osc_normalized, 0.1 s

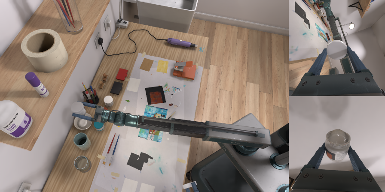R 802 -760 211, 76 -59 27, 58 80 13, 66. L 487 -140 148, -26 -97 0, -25 7 97, 66. Camera 741 -158 1252, -25 -41 -88, -87 50 1

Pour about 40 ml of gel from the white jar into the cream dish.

[0.002, -0.002, -0.006, 0.008, -0.017, 0.009, -0.40, 0.000, 0.000, 0.000, 0.000, 0.000, 0.000, -0.39]
